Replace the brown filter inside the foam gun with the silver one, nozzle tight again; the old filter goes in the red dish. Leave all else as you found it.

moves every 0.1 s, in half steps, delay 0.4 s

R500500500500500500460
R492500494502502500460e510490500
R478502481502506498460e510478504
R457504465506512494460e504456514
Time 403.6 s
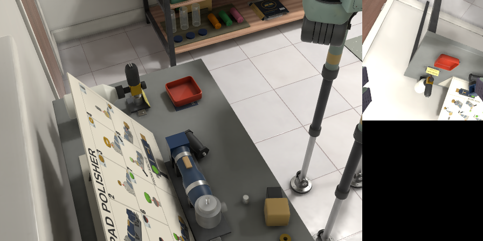C548 R540663539438572470560519422120e609703570

R433506448508518492460e501426522
R420506436510522492460e501394526
R416506432510526494468e485376526
R414506430508526494500
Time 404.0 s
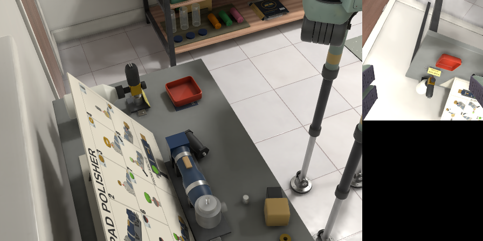C548 R537663537438574473557519420105e610701570

R412506428506524492500
R414506430504522490500
R414506430502522488500
R416506430500522486500e375384473
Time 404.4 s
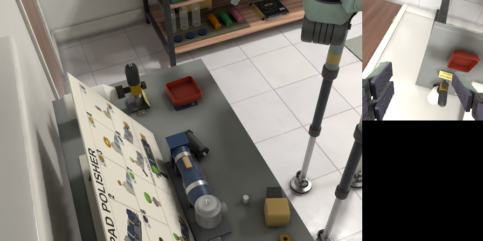C548 R520665524440579489545522413069e609680575

R416506430498522484500e367400458
R414506428496522482500e353430450
R414504426495522480500e343460442
R412506426495522476500e348474432
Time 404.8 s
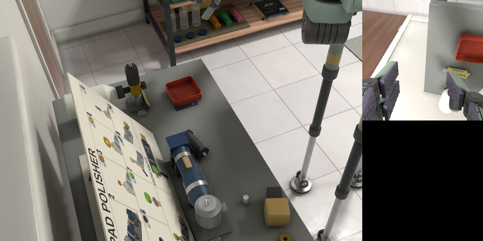C548 R501666510447585501532521408060e589651577

R414506426493522474500e364480422
R416506428491522472500e368504418
R420506430491520470500e380512415
R424508434491520470500e398508411
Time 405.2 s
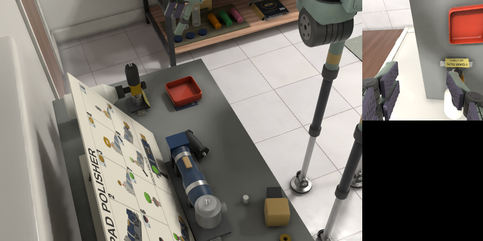C548 R485668498459591505521515403060e558635568

R428506436493520472500
R437504444495516476500
R457504461496510482500
R477502479498506490500
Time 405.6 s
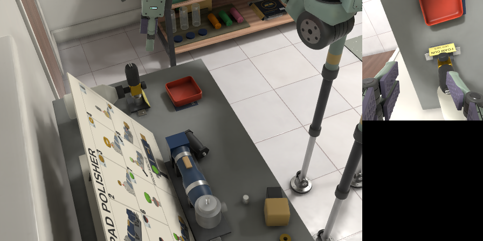C548 R465669482483598504507505400060e530634552

R490500492
hold
hold
R500502500498502500490
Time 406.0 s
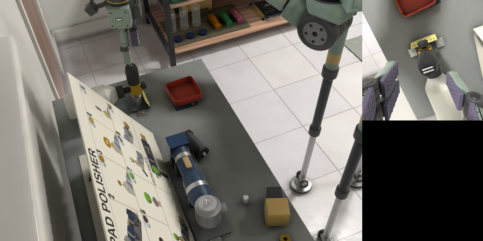C548 R453670472500600501497501400060e515635535

R502510498498506500500
R502522496500512500500
R504540496500522500500
R504556496500530500500
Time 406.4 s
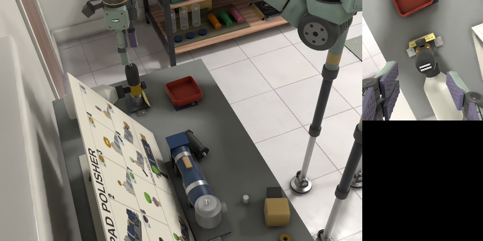C548 R453670471500600501496501400060e513635533

R502564498500534500500
R500560498500532500500
R500548500500526500500
R500530500500516500500
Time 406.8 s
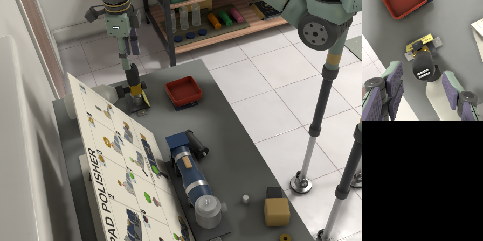C548 R453677471500600500484500401050e513636534

R502516500500508500500
hold
R500500500
hold
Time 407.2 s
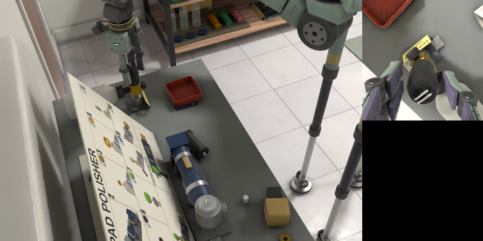C548 R453687470500600500465500406050e513640537

R500500500500506500493
R500500500500542500500
R500500500500582500500
R500500500500602502500
R500498500500608500500e500500500
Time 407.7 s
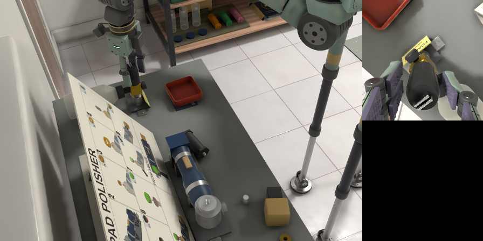C548 R454689470500600500461500408050e513641537

R500500500500608500500
R498502500500606500500e502492498
R500500500500608500500
R500498500500600500500
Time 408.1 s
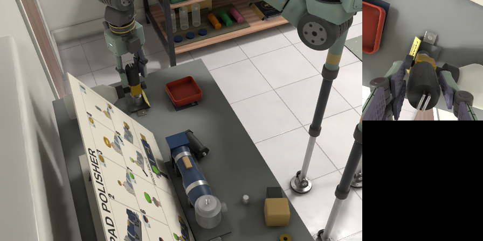C548 R454689470500600500417500444043e515637536

R500500500500564500500
hold
R500500500500504500500
R500500500500500500482
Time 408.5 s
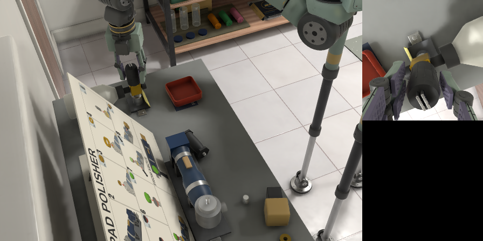C548 R454689470500600500402500518043e515635536

hold
R500500500
hold
hold
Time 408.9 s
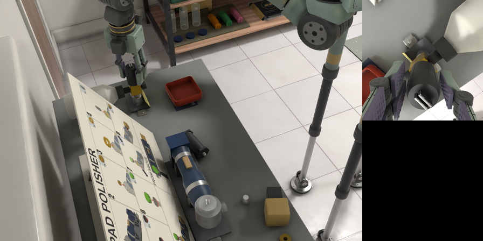C548 R454689470500600500407500537043e516633535

hold
hold
hold
hold
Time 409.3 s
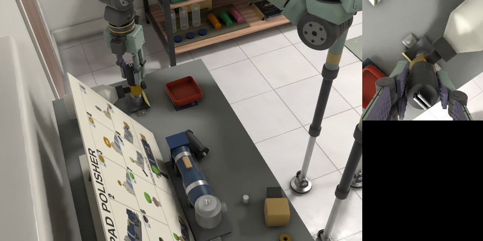C548 R453689470500600500407500537033e516633535

hold
R500500500500496500500
R500500500500486500500
R500500500500472500500
R500500500500452500500
R500500500500430500500
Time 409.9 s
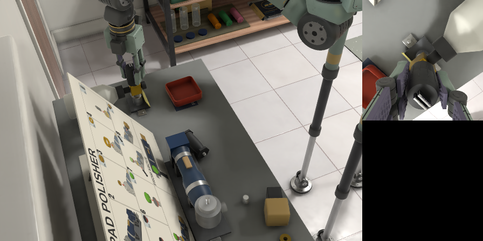C548 R453689470500600500407500537033e516633535

R500500500500408500500
R500500500500392500500
R500500500500386500500e488532504
R500500500500384500500
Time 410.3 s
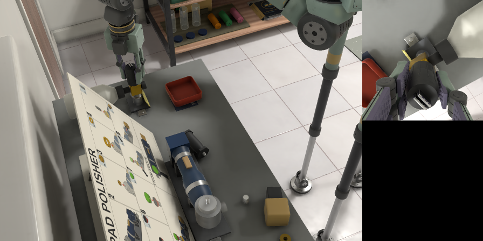C548 R453689470500600500402500519033e516634536

R500500500500386500500
R500500500500386500500
R500500500500386500500
R500500500500386500500
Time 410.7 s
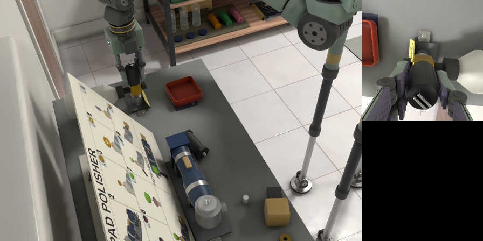C548 R453689470500600500414500449033e514640537

R500500500500388500500
R500500500500388500500e500500500
R500500500500388500500
R500500500500388500500
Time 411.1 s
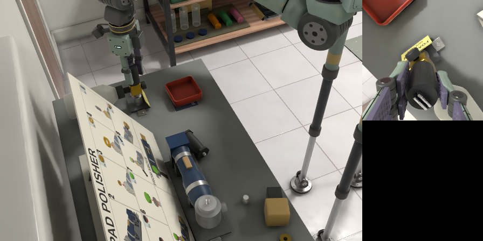C548 R453689470500600500480500402033e512645537

R500500500500386500500e496512500
R500500500500386500500e504490500
R500500500500386500500
R500500500500386500500
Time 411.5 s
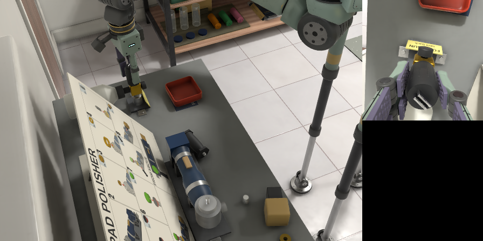C548 R453689470500600500558500418033e511647538

R500500500500386500500e502494500
R500500500500388500500
R500500500500386500500
R500500500500384500500e500498500
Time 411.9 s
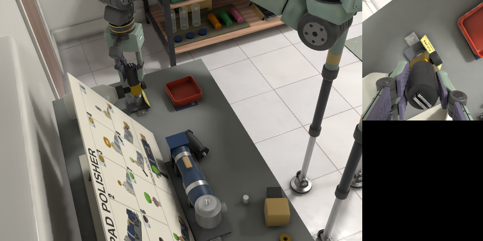C548 R453689470500600500597500477033e511647537

R500500500500384500500e504486500
R500500500500386500500
R500500500500388500500
R500500500500386500500e502496500
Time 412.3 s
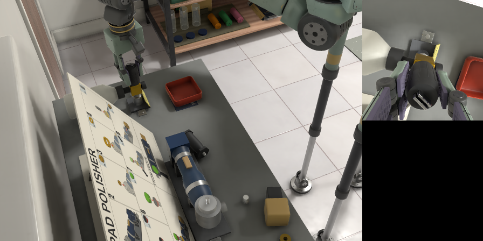C548 R453689470500600500577500564033e511648537

R500500500500386500500
R500500500500392500500e500502500
R500500500500432500500
R500500500500476500500
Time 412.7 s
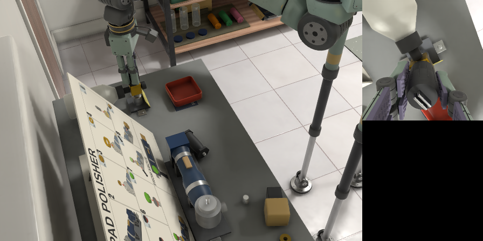C548 R453689470500600500504500600033e510648537

hold
hold
R500500500500500500510
hold
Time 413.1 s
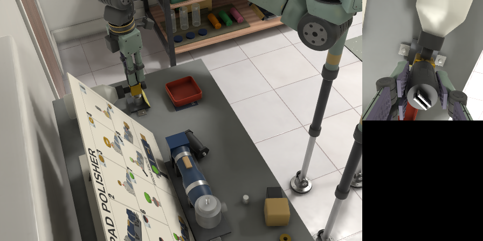C548 R453689470500600500439500579033e511648537

R500500500500502500500
R500500500500510500500
R500500500500546500500
R500500500500588500500
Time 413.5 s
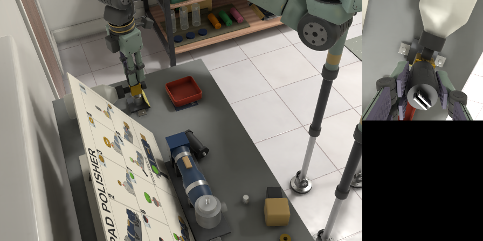C548 R453689470500600500437500578033e511648537

R500500500500610500500
R500498500500612500500
R500500500500612500500
R500500500500612500500
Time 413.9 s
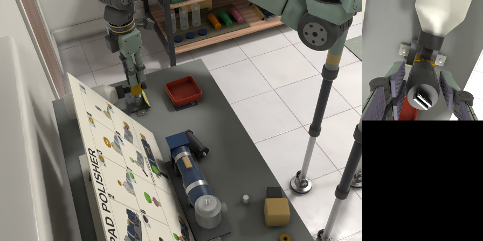C548 R453689470500600500448500586043e511647537

R500500500500614500500
R500498500500616502500
R500500500500614500500e508484500
R500500500498612500500e502496502
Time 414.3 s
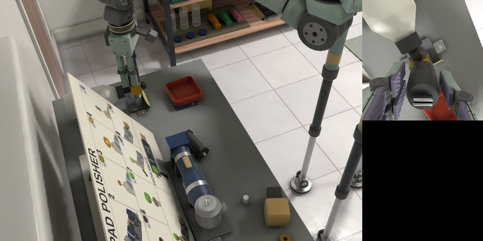C548 R453689470500600500526500596043e512643537

R500500500498612500500
R500500500500612500500e500502502
R500500500500614500500
R500502498500616500500e500498498
